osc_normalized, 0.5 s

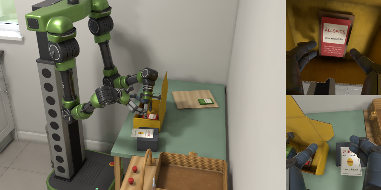R 492 -186 1017, 77 34 -54, 34 -94 -10, 70, tips 0 -44 145, 12 43 147, -12 43 147. L 458 12 850, 0 0 -100, 13 -99 0, 72, tips 0 45 145, 12 -44 146, -12 -44 146. Base. Camera 954 -1569 1905, -27 83 -49, 95 32 1

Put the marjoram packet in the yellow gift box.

[0.000, 0.000, 0.000, 0.000, 0.000, 0.000, -0.10, 0.000, 0.000, 0.000, 0.000, 0.000, 0.000, 0.000, 0.000, 0.000, -0.002, 0.002, 0.028, 0.000, 0.000, 0.000, -0.13, 0.000, 0.000, 0.000, 0.000, 0.000, 0.000, 0.000, 0.000, 0.000, 0.000, 0.000, 0.000]
